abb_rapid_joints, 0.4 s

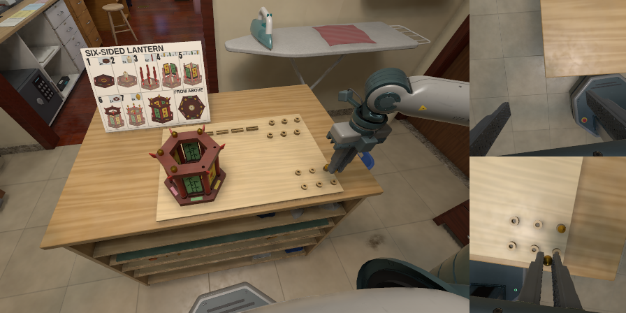R joints 80 79 -84 134 -94 88 -121, 404 -399 88, 1 0 -100, -7 -100 0, 14. L joints -10 113 14 127 110 -79 40, 408 442 229, 0 0 -100, 0 -100 0, 128. Torso joints 659. Base. Head -14 50. Camera 126 -20 580, 62 -16 -77, -25 -97 0
T_ROB_R: MoveAbsJ [79.8,79.5,-83.9,134.1,-94.5,88.1,-121.3], vmax, fine, tool0;
T_ROB_R: g_MoveTo 14.2;
T_ROB_L: MoveAbsJ [-10.0,112.7,14.2,126.8,110.1,-79.4,39.8], vmax, fine, tool0;
T_ROB_L: g_MoveTo 128.0;
Set_torso [659.2];
Set_base [0.0,0.0,0.0];
Set_head [-14.3,50.3];

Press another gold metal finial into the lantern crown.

T_ROB_R: MoveAbsJ [86.8,63.4,-80.3,134.3,-86.5,95.8,-107.4], vmax, fine, tool0;
T_ROB_R: g_MoveTo 0.0;
T_ROB_L: MoveAbsJ [-9.9,112.6,14.2,126.9,110.1,-79.5,39.8], vmax, fine, tool0;
Set_base [0.0,0.1,0.0];
